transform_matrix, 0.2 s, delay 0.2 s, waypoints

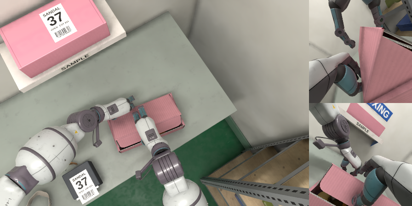R 563 -421 161, 34 -4 -94, 93 -12 34, 78, tips 22 9 154, 30 107 154, 6 107 154. L 689 -389 72, 24 -19 -95, 5 98 -19, 17, tips 21 -40 153, 29 -77 154, 6 -78 154. Base. Camera 392 -375 1245, 21 -12 -97, -49 -87 0
right matrix: 0.129 0.933 0.336 0.563 0.992 -0.121 -0.044 -0.421 0.000 0.339 -0.941 0.161; gripper: 0.078; thumb: 0.022 0.009 0.154; index: 0.030 0.107 0.154; middle: 0.006 0.107 0.154
left matrix: -0.970 0.055 0.237 0.689 0.008 0.981 -0.195 -0.389 -0.243 -0.187 -0.952 0.072; gripper: 0.017; thumb: 0.021 -0.040 0.153; index: 0.029 -0.077 0.154; middle: 0.006 -0.078 0.154
base: 0.000 0.000 0.000

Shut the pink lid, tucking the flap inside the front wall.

right matrix: 0.143 0.923 0.357 0.567 0.990 -0.135 -0.049 -0.422 0.003 0.360 -0.933 0.143; gripper: 0.063; thumb: 0.022 0.014 0.154
left matrix: -0.969 0.057 0.239 0.689 0.010 0.981 -0.195 -0.390 -0.245 -0.187 -0.951 0.071; gripper: 0.020; thumb: 0.022 -0.038 0.153; index: 0.029 -0.078 0.154
